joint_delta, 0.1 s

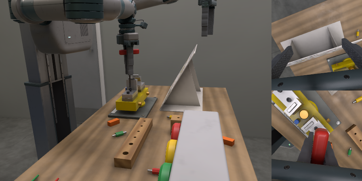R joints 87 22 -90 127 -93 91 -126, 427 -35 191, 0 0 -100, 78 -63 0, 17. L joints 103 31 -92 76 99 -97 46, 706 219 339, 0 0 -100, 0 -100 0, 128. Torso joints 776. Base. Camera 915 -899 387, -45 85 -27, 89 46 -4

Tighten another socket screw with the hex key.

R506495493498502494290483 L500500500500500500500500 B500500500
